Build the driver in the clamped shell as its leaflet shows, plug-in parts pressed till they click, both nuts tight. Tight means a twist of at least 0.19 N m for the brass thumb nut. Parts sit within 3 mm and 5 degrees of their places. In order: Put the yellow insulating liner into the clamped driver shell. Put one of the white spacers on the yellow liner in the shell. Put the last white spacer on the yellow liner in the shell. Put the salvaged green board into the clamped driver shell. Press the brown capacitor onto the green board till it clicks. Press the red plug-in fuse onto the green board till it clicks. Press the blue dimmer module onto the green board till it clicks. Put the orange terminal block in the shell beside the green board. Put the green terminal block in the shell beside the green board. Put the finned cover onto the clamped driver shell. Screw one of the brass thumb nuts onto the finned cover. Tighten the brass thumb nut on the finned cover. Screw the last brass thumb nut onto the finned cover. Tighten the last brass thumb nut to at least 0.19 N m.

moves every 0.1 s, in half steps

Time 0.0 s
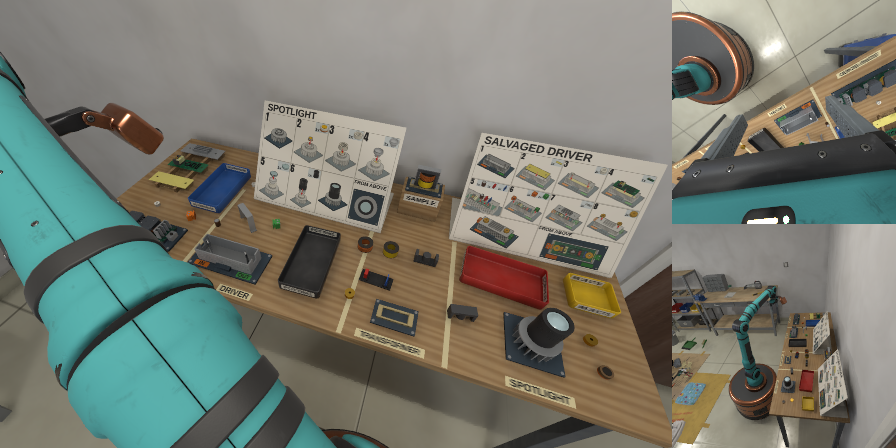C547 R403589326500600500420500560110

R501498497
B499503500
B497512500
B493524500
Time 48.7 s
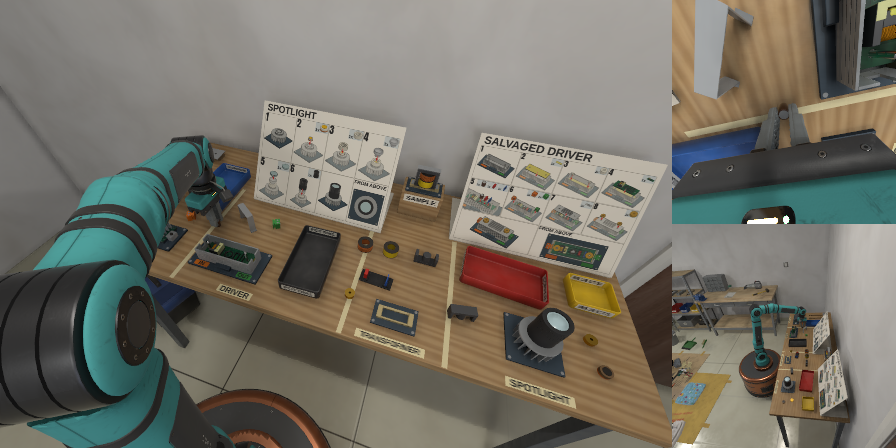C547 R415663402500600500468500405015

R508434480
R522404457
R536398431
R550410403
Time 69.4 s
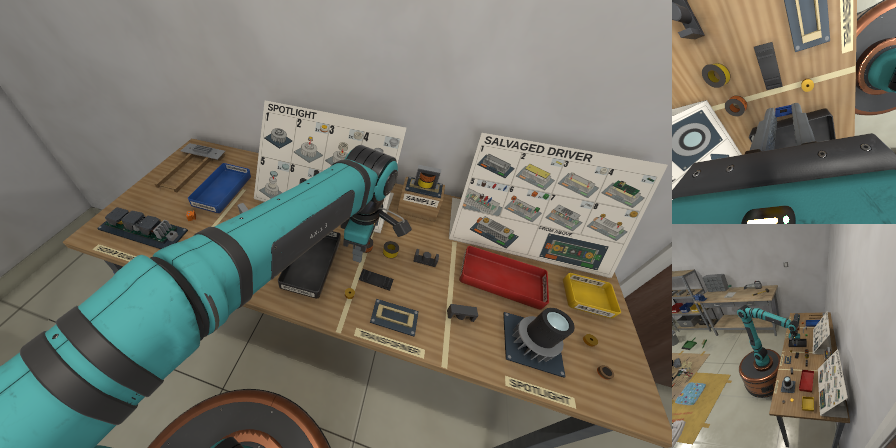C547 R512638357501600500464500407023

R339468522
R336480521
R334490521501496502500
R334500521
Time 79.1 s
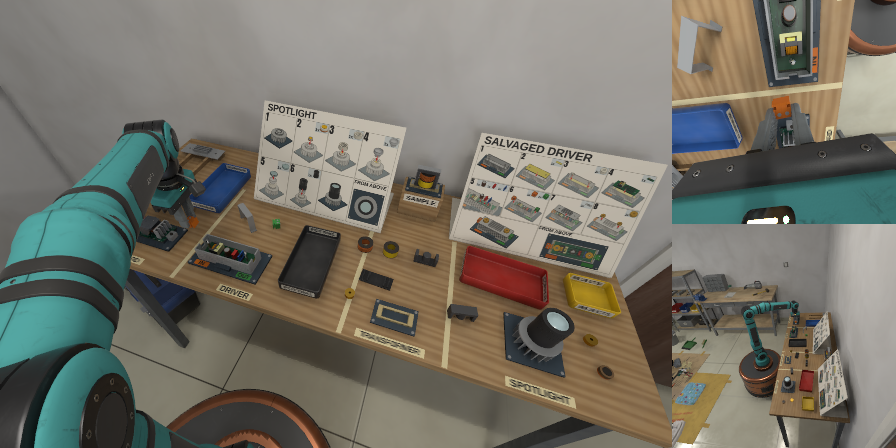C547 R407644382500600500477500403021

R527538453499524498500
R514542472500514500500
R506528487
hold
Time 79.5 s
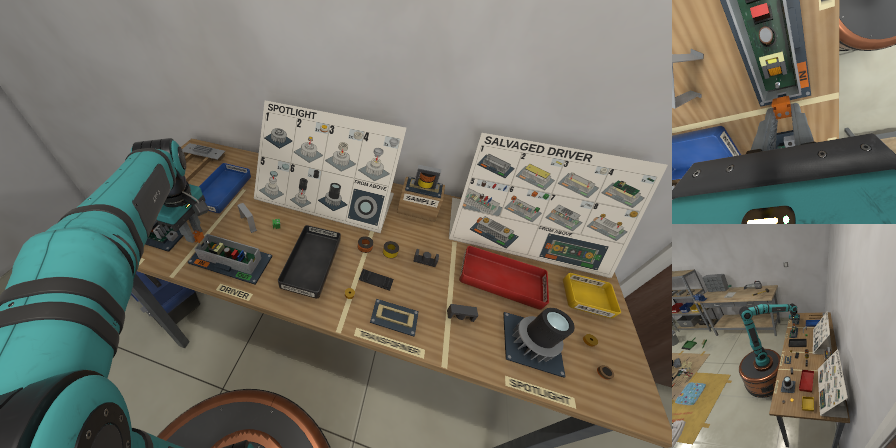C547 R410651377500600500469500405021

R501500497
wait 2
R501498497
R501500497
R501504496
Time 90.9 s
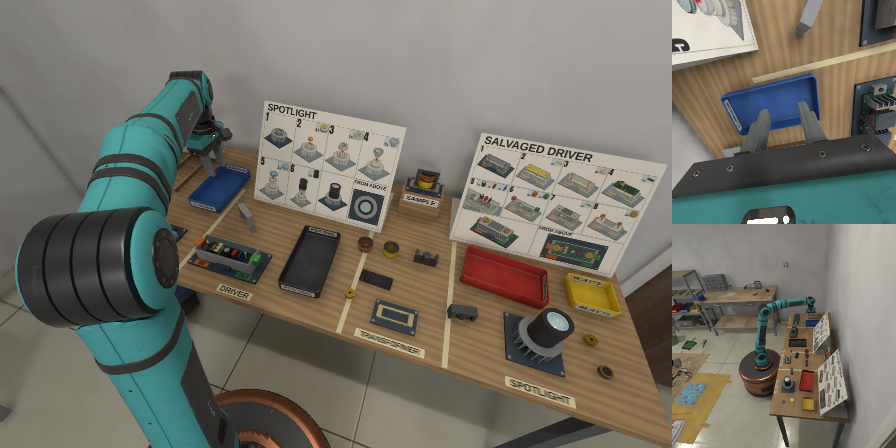C547 R411636434500600499469500405040

R413496651
R413502651
R412506649
R412514649
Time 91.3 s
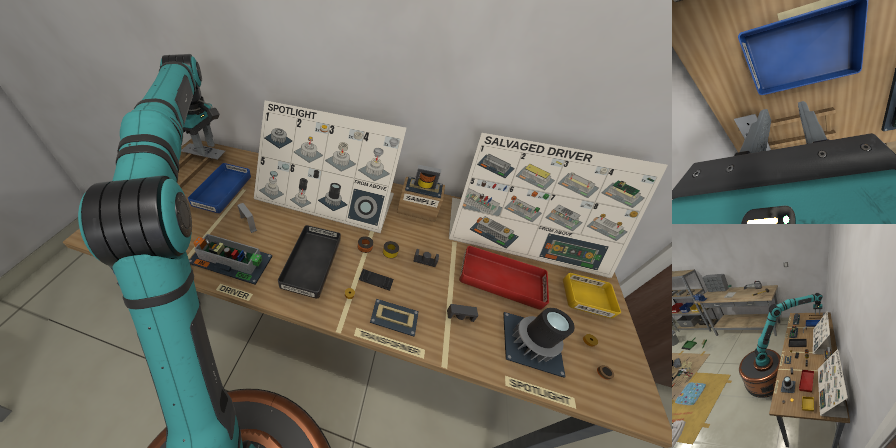C547 R396637461500600499469499405040

R414524647502498499500
R418536641
R430552620
R443566595
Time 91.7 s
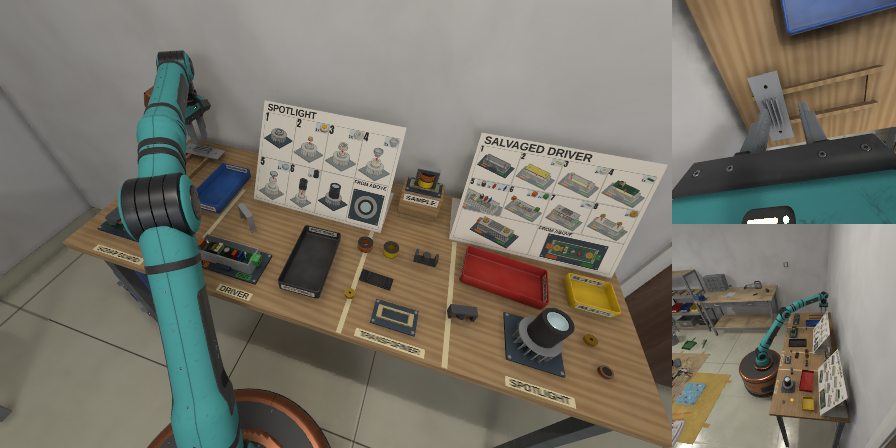C547 R382644484501600499470500405040

R462566563
R478554541
R490532520
hold
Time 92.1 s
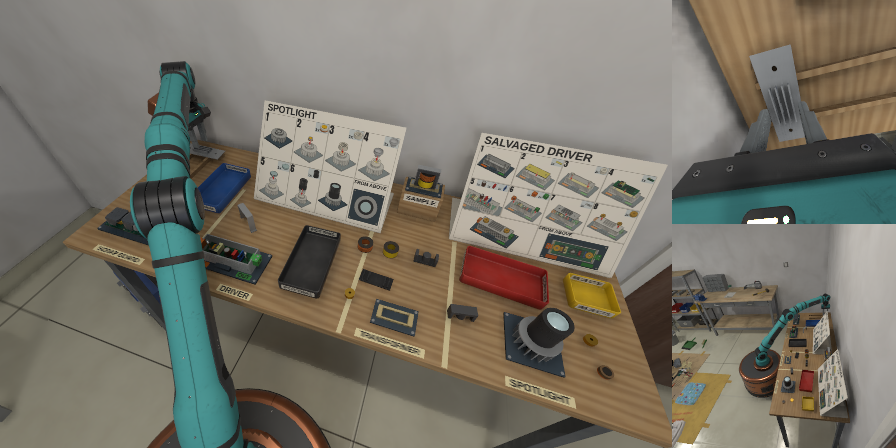C547 R378654492501600500470500405040

hold
hold
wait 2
R499506498
R497514499
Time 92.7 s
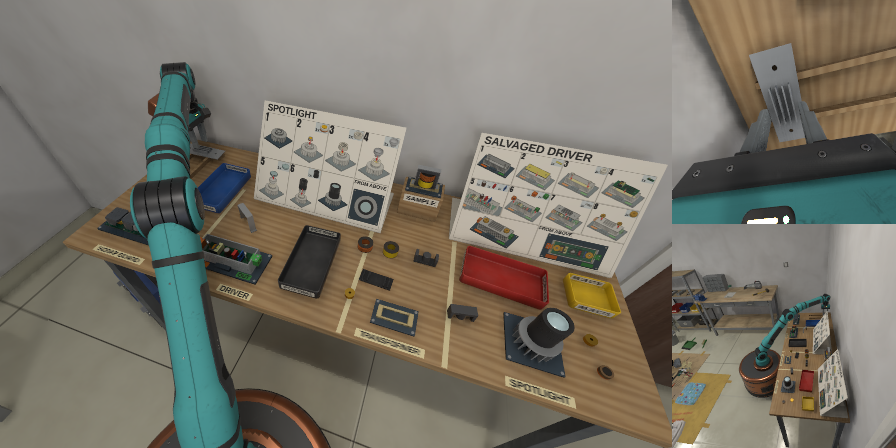C547 R378654492500600500470500405040

R497524499500498500500
R499526498
R501522497
R501514497
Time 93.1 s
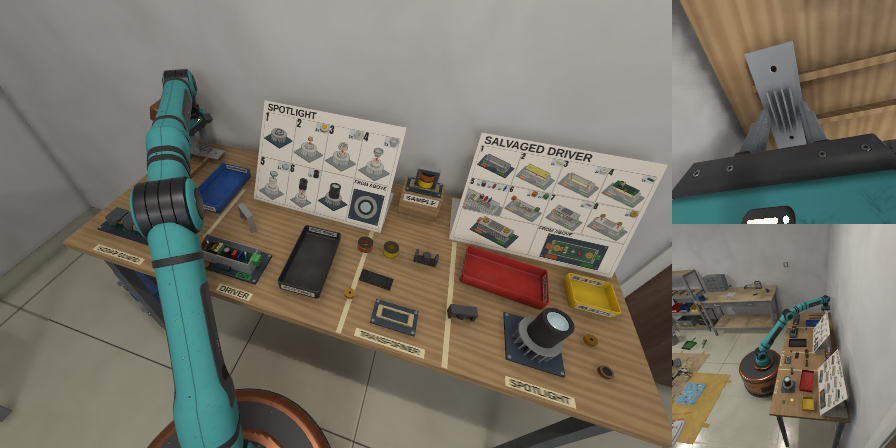C547 R377659492501600500470500404040

R501506497
hold
hold
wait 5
R501494497501500502460
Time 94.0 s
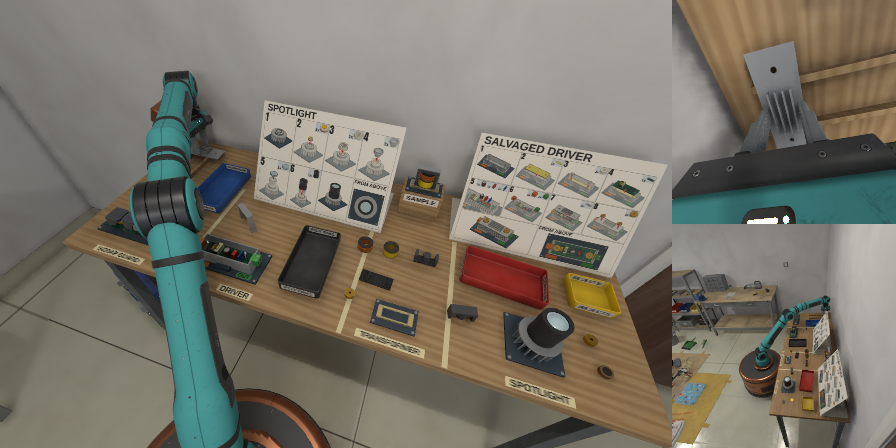C547 R378660492500600500470500404040

hold
hold
R499496496
hold
hold
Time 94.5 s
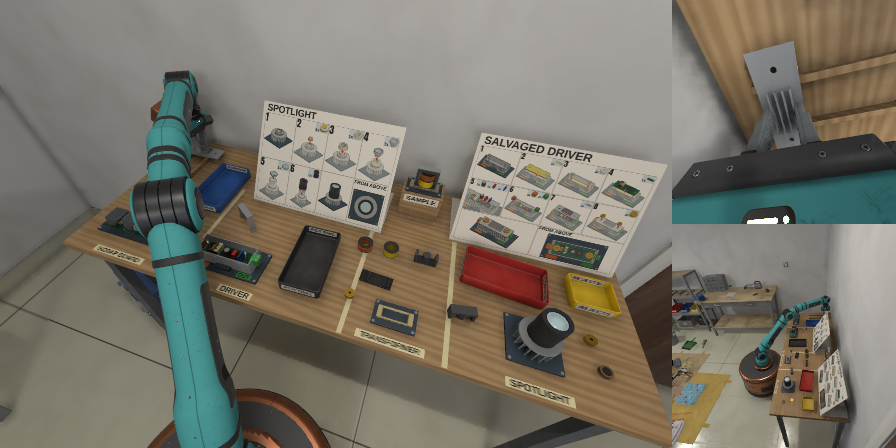C547 R377660492500600500470500404030

R501496497
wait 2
R502466493
R505438484
R517408461
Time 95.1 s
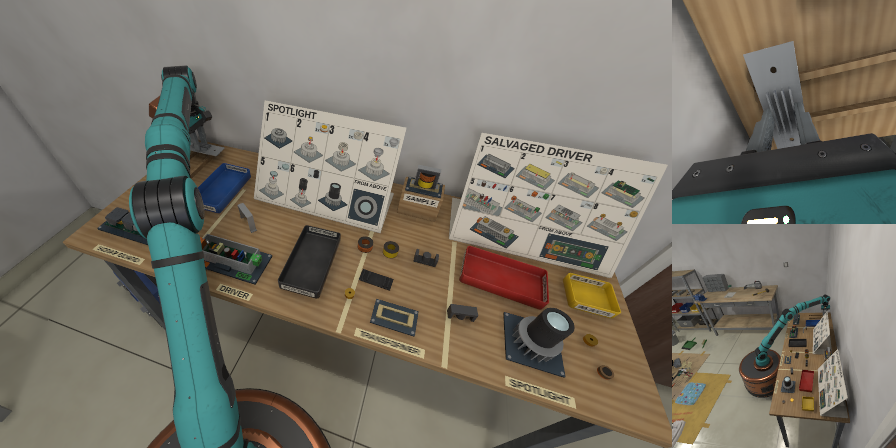C547 R378654491500600500470500404030

R529404434
R545410401
R555422374
R562442357500502500500
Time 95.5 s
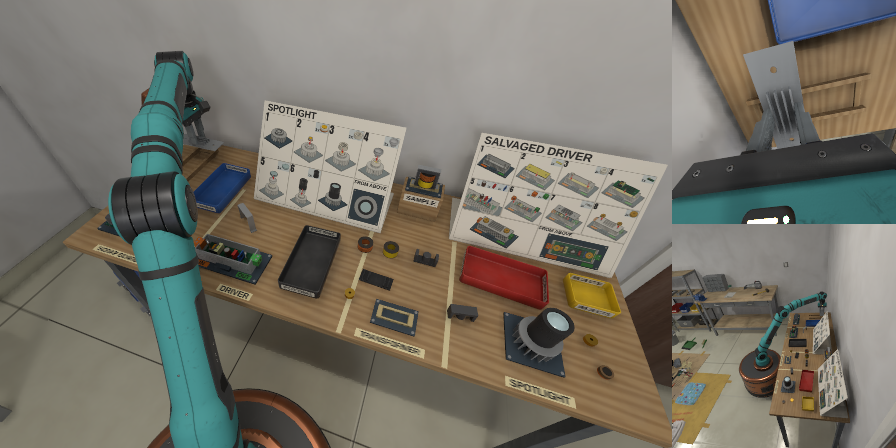C547 R386640474500600500470500404030

R565460348
R565476346
R567484345
R567486345
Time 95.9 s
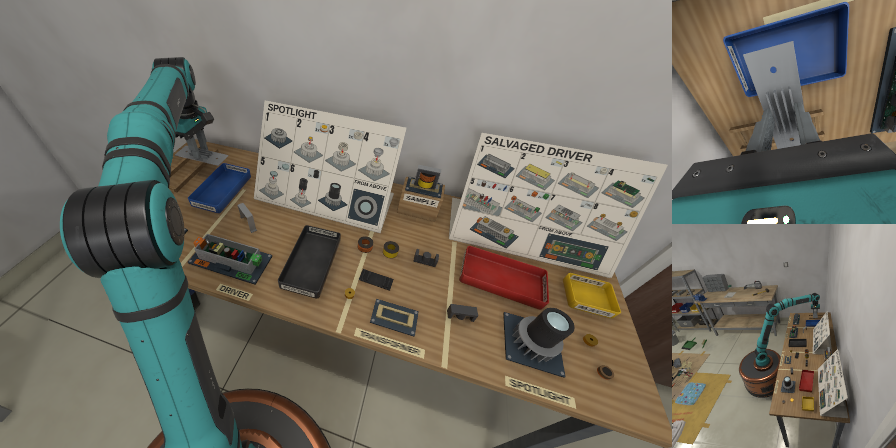C547 R397636447500600501470500405030

R569486345
R569484345
R568484343
R567484345
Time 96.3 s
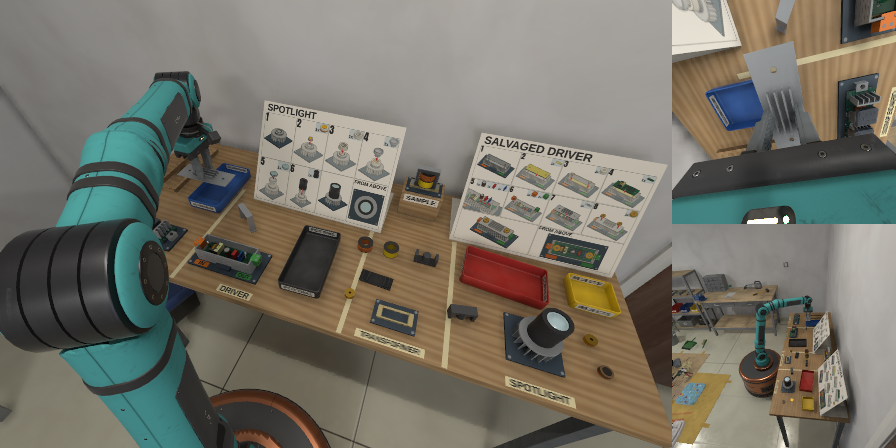C547 R409634420499600501470500405030

R567486345
R567490345
R567498345
R565512348499502498500
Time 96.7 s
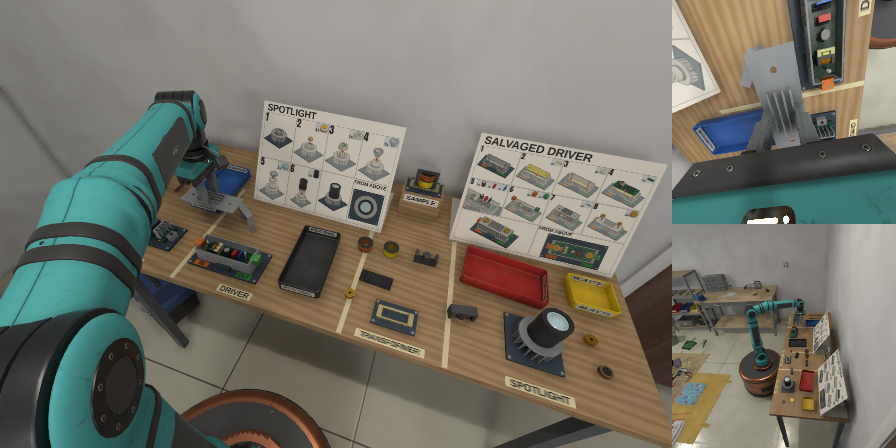C547 R421634393499600501470500405030

R564526357
R554542377
R544550403
R528554438
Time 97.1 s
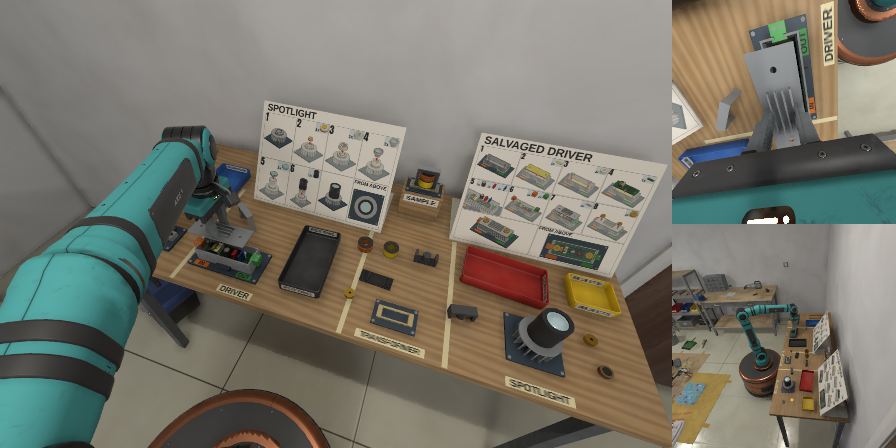C547 R430641373500600501469501405030

R514548466
R504532486
R501514496
hold
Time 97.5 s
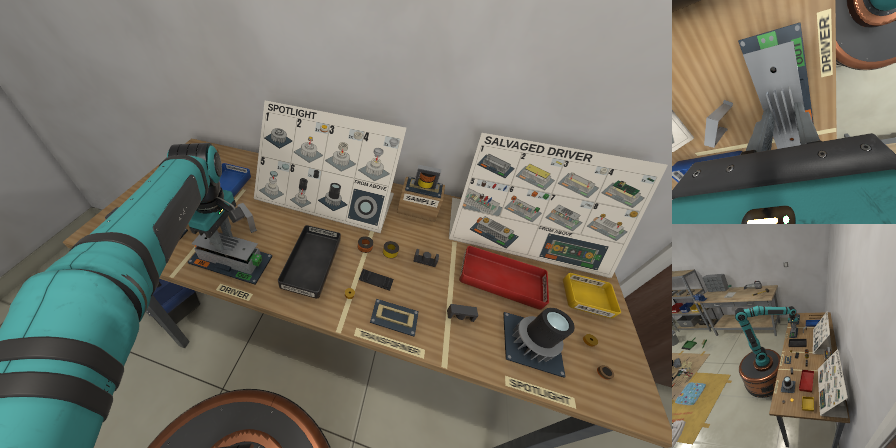C547 R432647370500600500469500405030

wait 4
R499498498
hold
hold
R499500498
R499502498
R501504497
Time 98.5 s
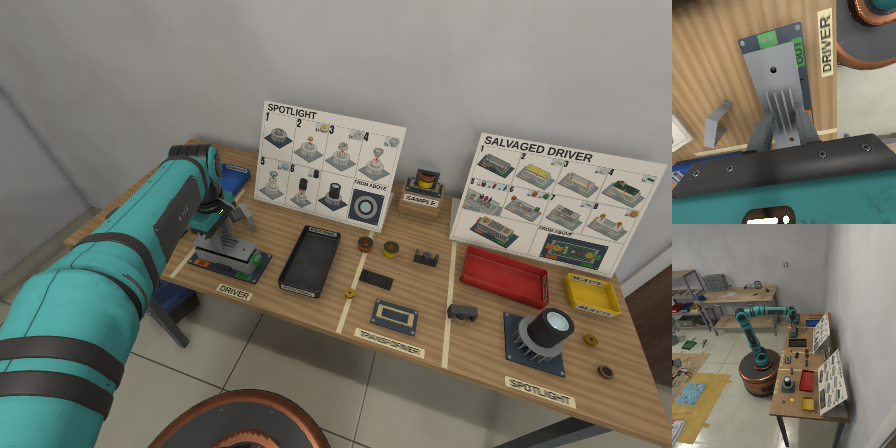C547 R431648370500600500469500405030

R501506497
R501508497
R499510498
R499512498
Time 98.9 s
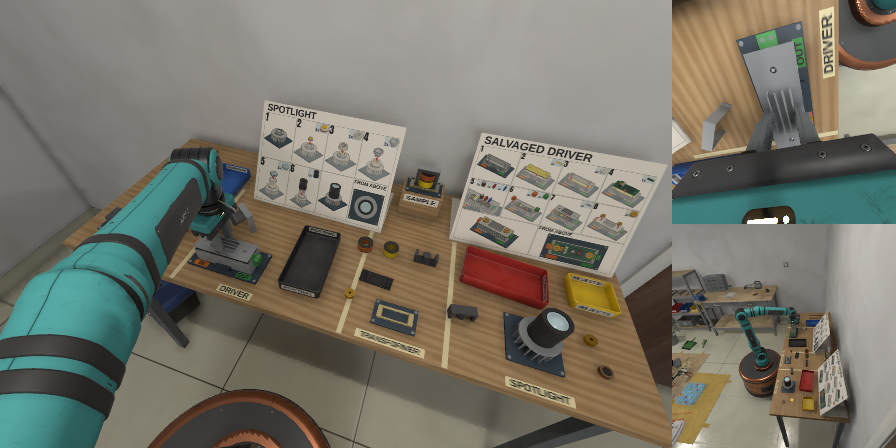C547 R432650370500600500469500405030

R499510498
R499510498
R499506498
R501504497
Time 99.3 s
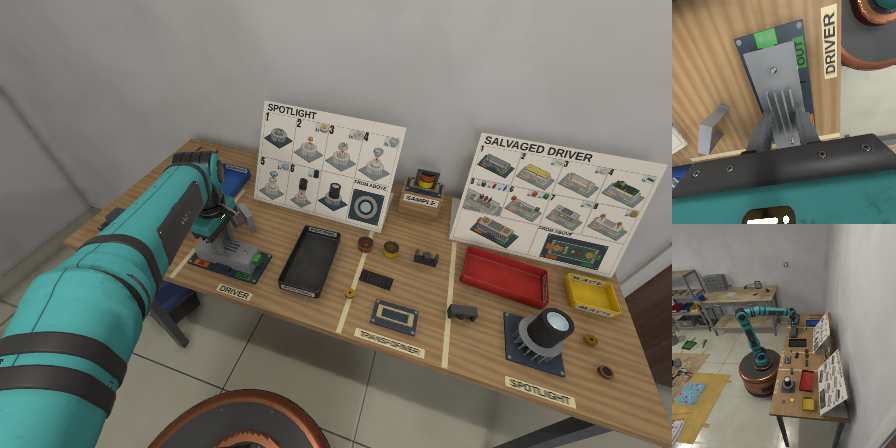C547 R431652370500600500469500405030

hold
hold
R499498498
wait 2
R499498498500500500510
R499498498500500500508
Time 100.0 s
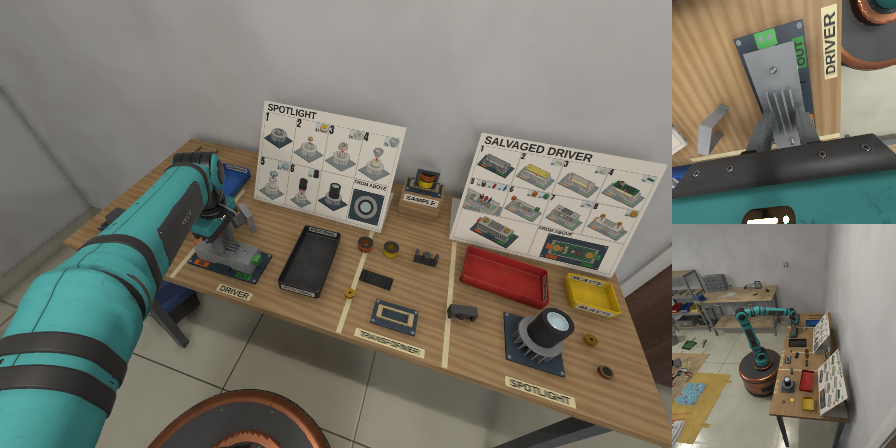C547 R431652370500600500469500405033

hold
hold
R501498497
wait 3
R499480498
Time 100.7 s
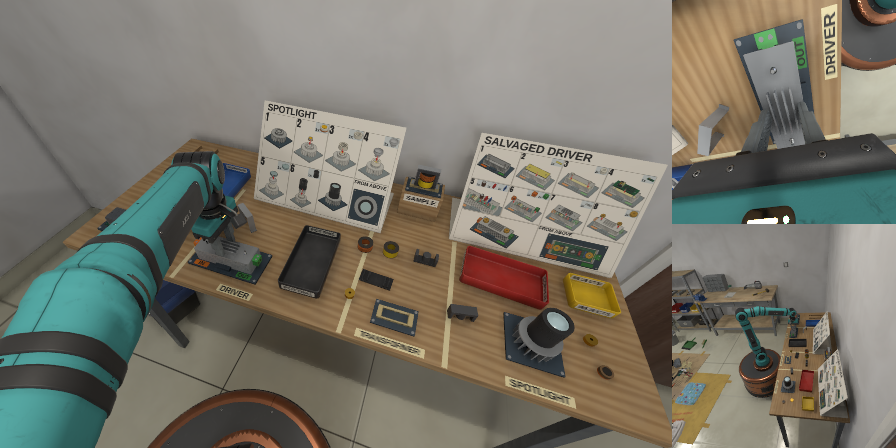C547 R432652370500600500469500405038

R501460497
R515440493500496500500
R535432486500492500497
R572436474500484500500
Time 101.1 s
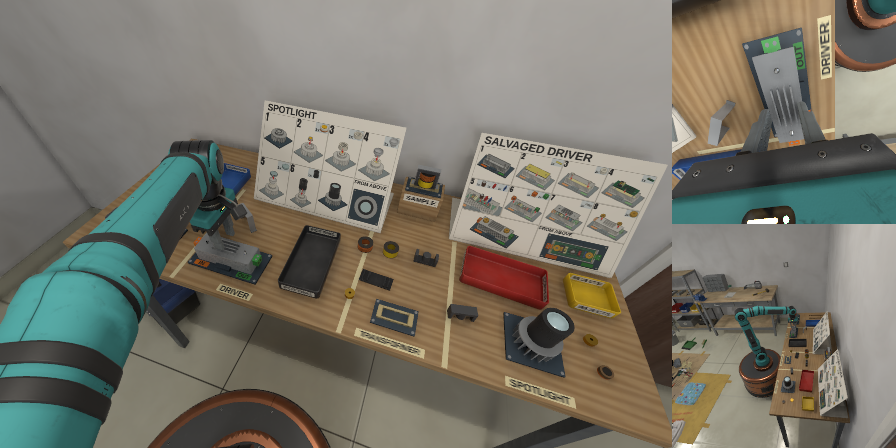C547 R434644370500600500471500404035

R603446462500478500500
R634462452499472498500
R649474448499466498500
R659486445499462498500
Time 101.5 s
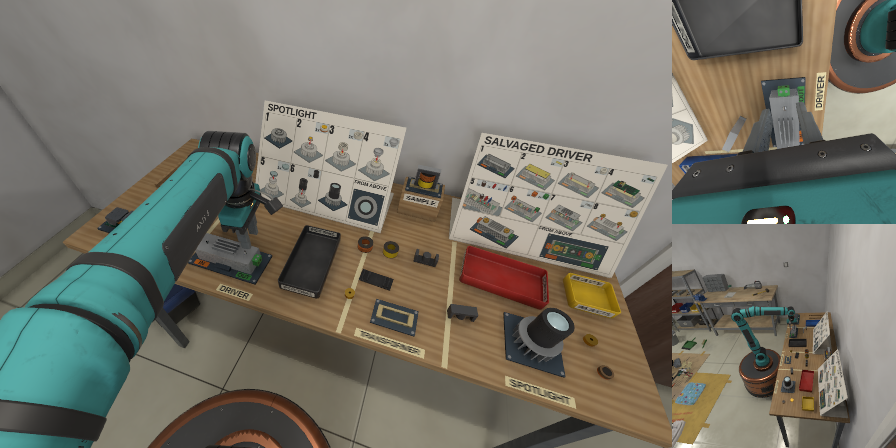C547 R454636363499600500486500401035

R663496446499460498500
R663508444499458498500
R661520447499454496500
R656536448499454496500
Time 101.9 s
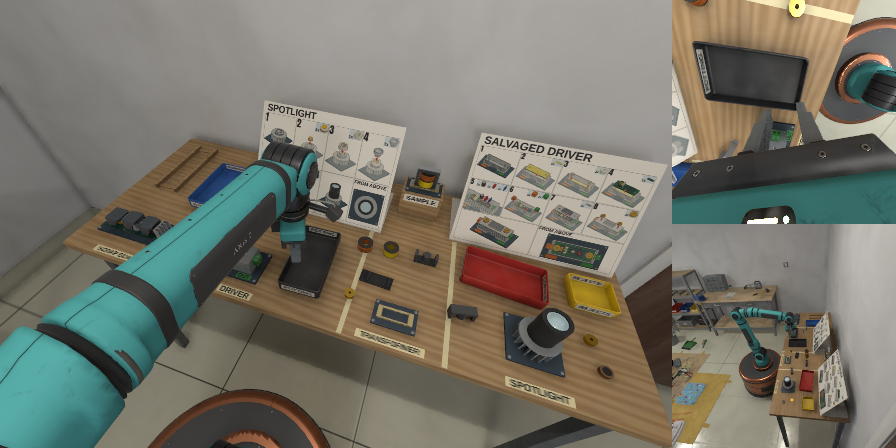C547 R482637354499600501512501401035

R644552452499454496500
R622566460499460496500
R595574469499464496500
R566568478499474496500
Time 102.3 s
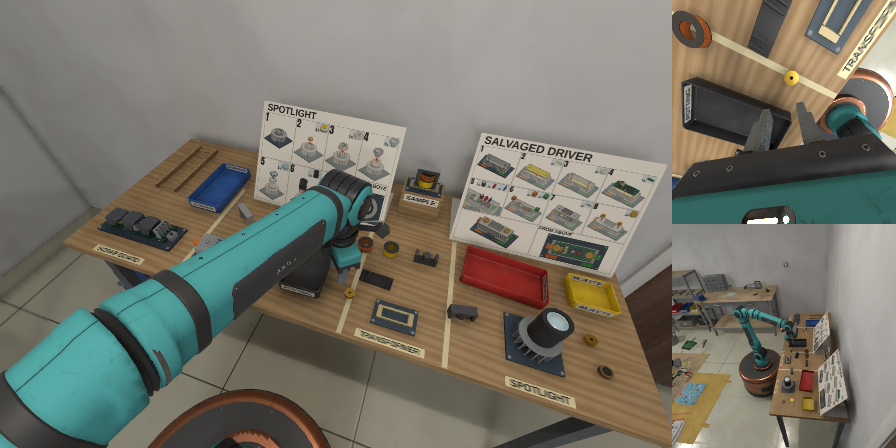C547 R505647347499600501537501407035

R544556486499482498500
R522532491499490498500
hold
R501502497
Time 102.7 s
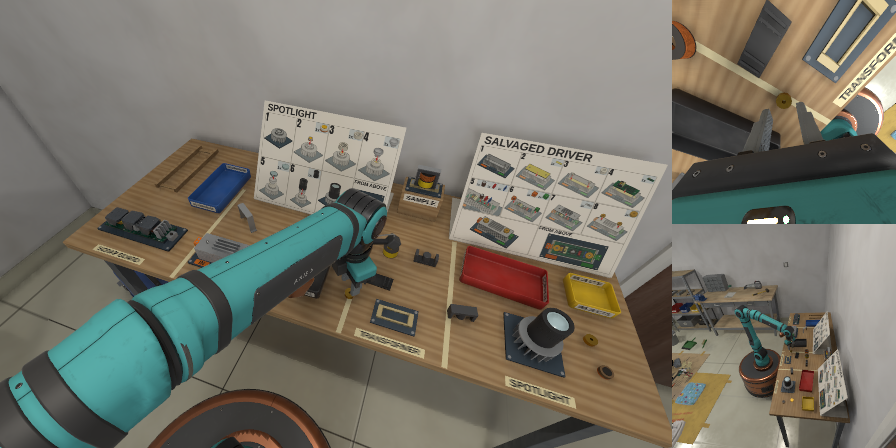C547 R511655345500600500545500411035

hold
hold
hold
R499510498
R499522498
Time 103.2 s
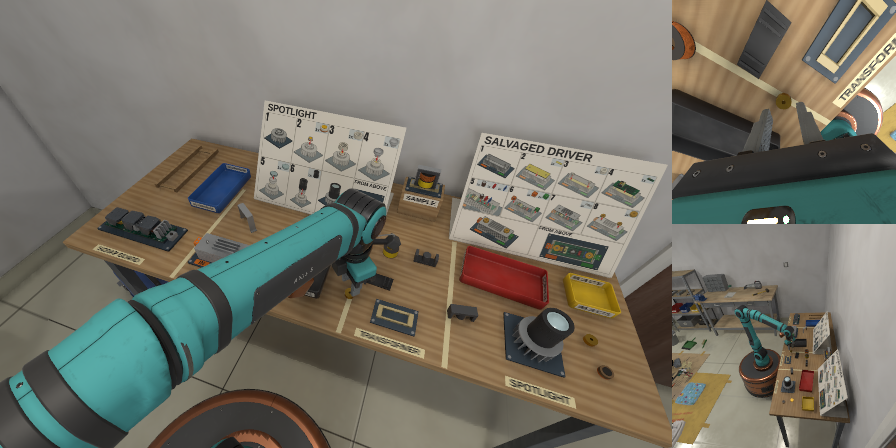C547 R511655345500600500545500411035

R499534498
R500538500
R499532498
R499524498
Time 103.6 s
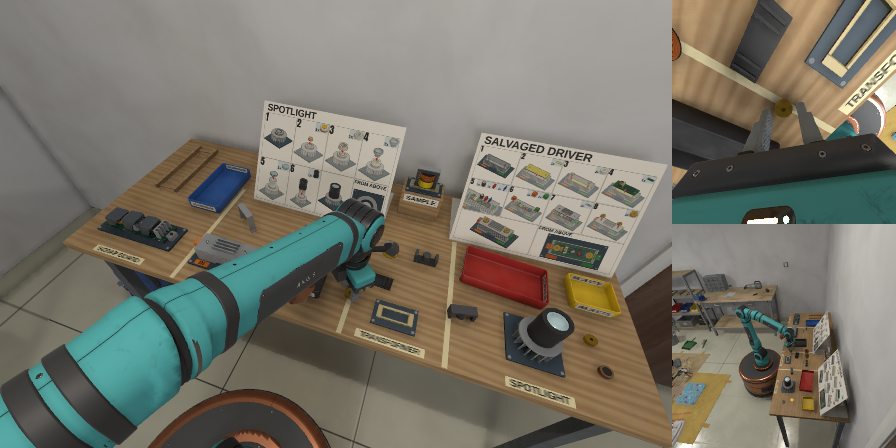C547 R511662345500600500545500411035

R499512498
hold
hold
hold
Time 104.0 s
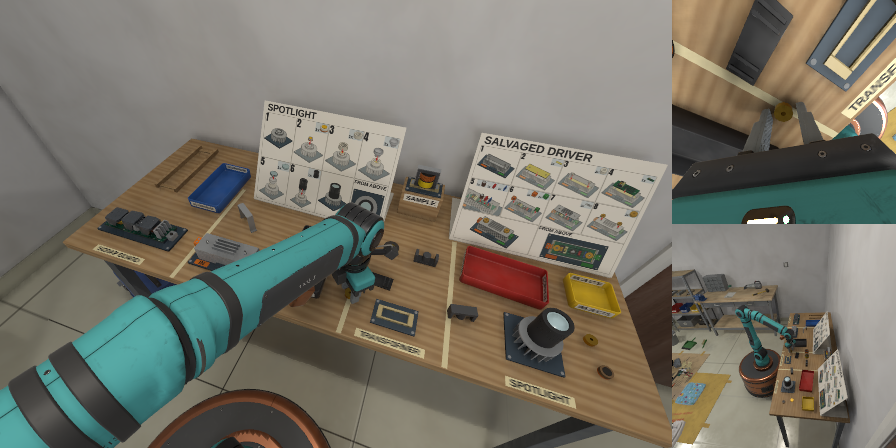C547 R511663345500600500545500411035

R497498499500500500466
hold
hold
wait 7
R492468501500498500500
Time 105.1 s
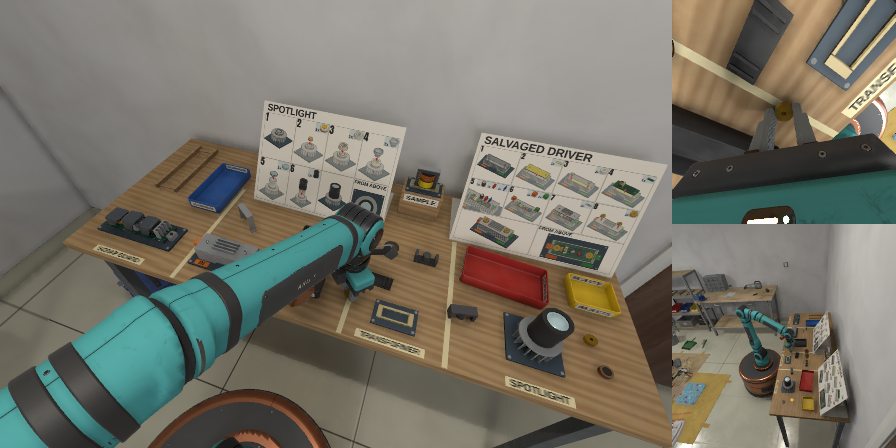C547 R511663345500600500545500411025

R482438504500494500500
R458406512500486500500
R433398520500478500500
R401402531500468500500
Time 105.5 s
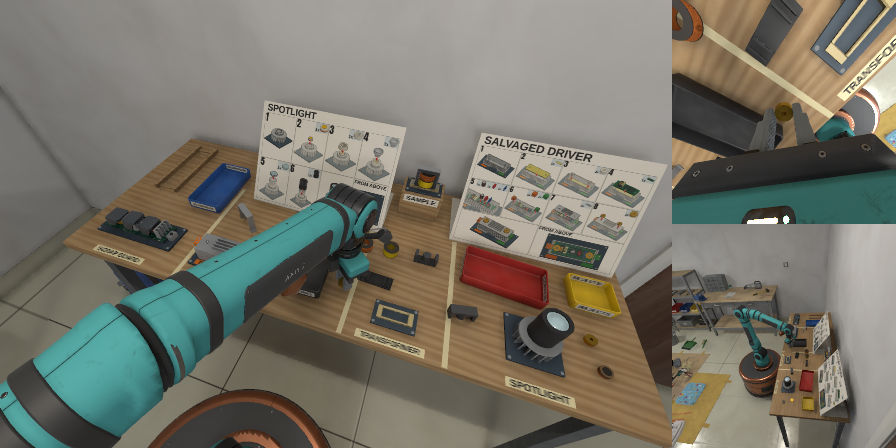C547 R505651347500600500551500414025

R377414536500460500500
R358434543501452502500
R349454546501448502500
R346472549501444502500
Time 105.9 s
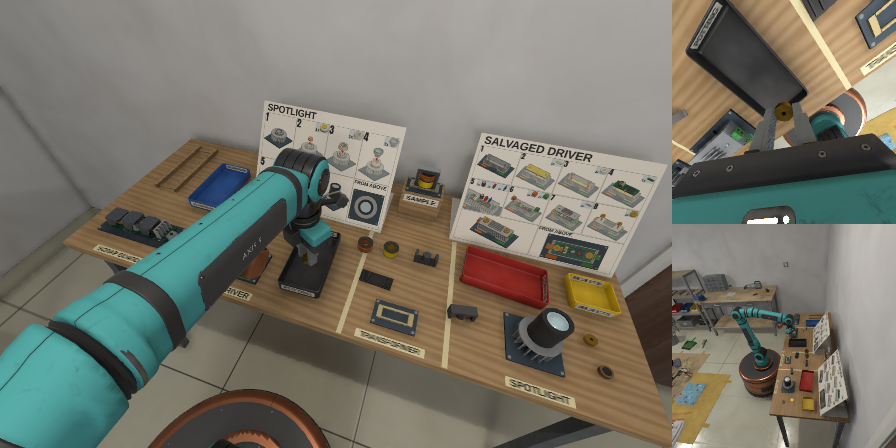C547 R482638354501600500572499430025

R346486549501442502500
R353500547501442502500
R365512543501446504500
R389528535501454502500
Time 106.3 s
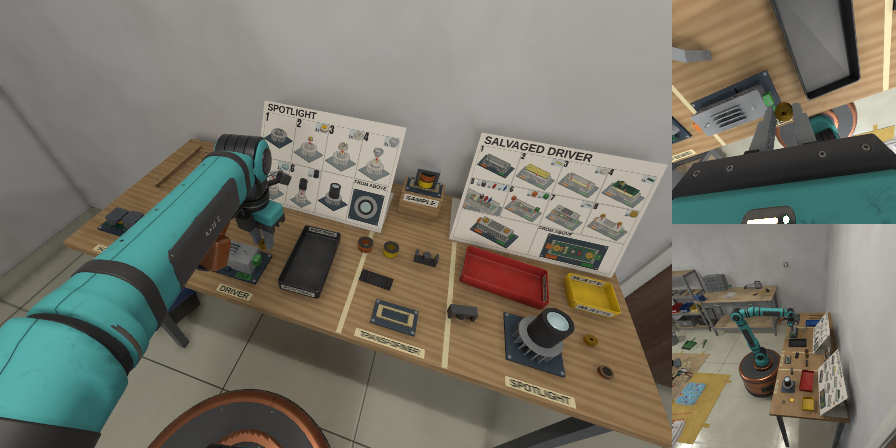C547 R457637362501600500591499458025

R414542526501464502500
R444550516501476502500
R467548509
R486532503
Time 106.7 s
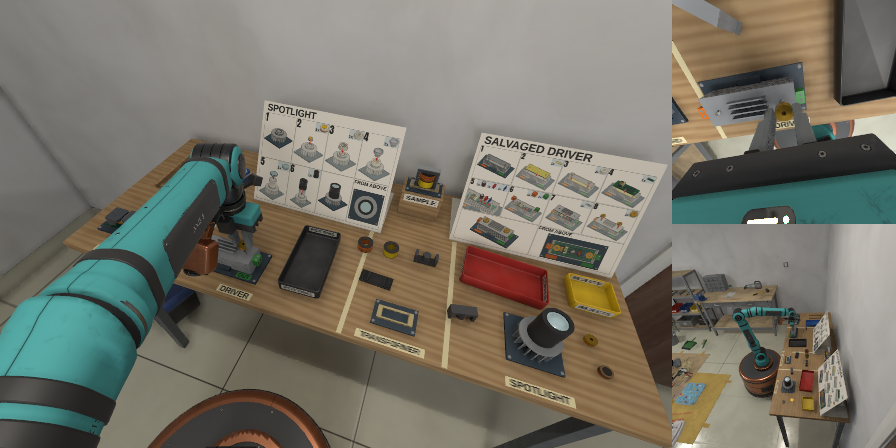C547 R445645366500600500597500474025

R496514499501498502500
R499502498
hold
hold
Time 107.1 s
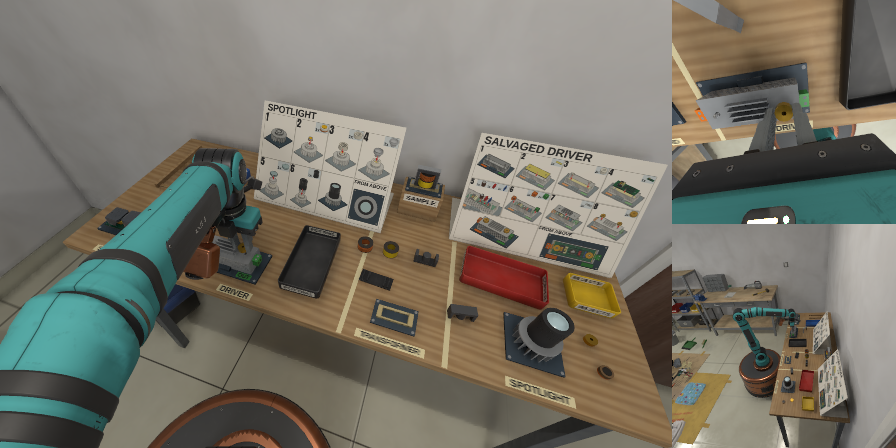C547 R444647366500600500597500475025

hold
R499500498
R499502498
R499506498
R499506498
R500508500
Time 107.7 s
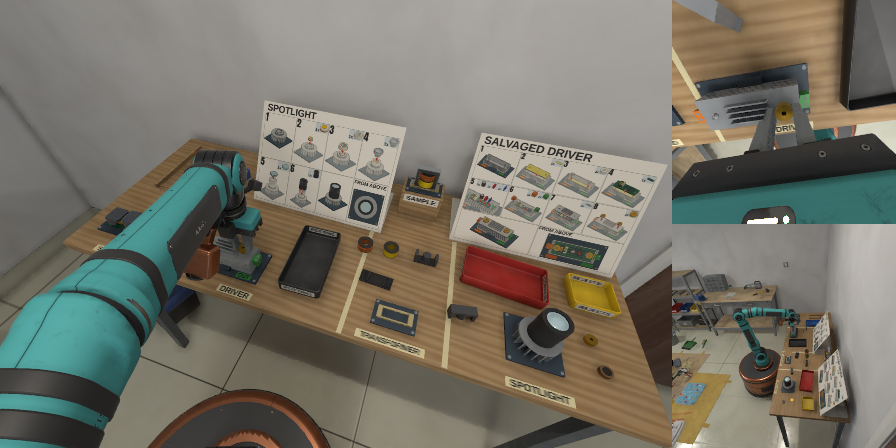C547 R444648366500600500597500475025

R499508498
R499510498
R499506498
hold
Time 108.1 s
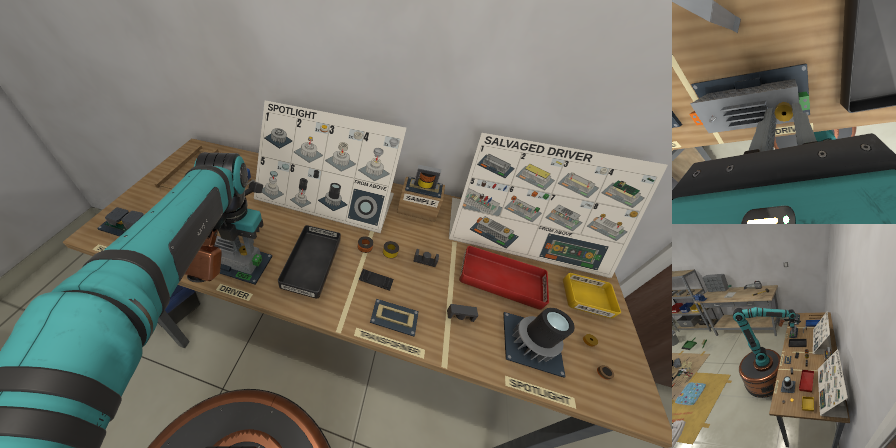C547 R445649366500600500597500475025

R497502499500500500500
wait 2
R497502499500546500500
R497500499500594500500
R499500498500630500500
